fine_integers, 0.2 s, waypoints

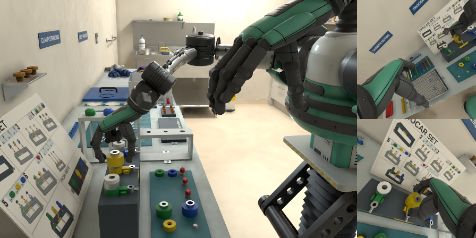R 552 -18 159, 0 -1 -100, 99 -15 0, 49, tips 15 15 125, 24 79 125, 6 79 125, -10 42 62, -22 40 57. L 324 275 378, 0 0 -100, -100 0 0, 96, tips 15 12 123, 21 -106 124, 4 -106 125, -13 -107 122, -28 -104 102. Base. Camera 476 653 483, -11 -94 -32, -99 11 2
55175,-1789,15859,23753,20491,-59,4883,1508,1478,12466,2399,7850,12531,627,7872,12548,-998,4183,6248,-2179,3979,5671,32388,27530,37817,22196,-22176,-10,9600,1509,1200,12309,2110,-10567,12423,397,-10620,12530,-1254,-10690,12154,-2813,-10438,10222,0,0,0

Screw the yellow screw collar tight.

55153,-1988,15859,13645,28311,32,4913,1518,1455,12466,2398,7871,12533,624,7850,12544,-999,4102,6384,-2206,4056,5773,32430,27508,37723,22220,-22204,-6,9600,1506,1196,12309,2112,-10563,12425,397,-10617,12531,-1257,-10691,12154,-2814,-10436,10223,7,-17,-1
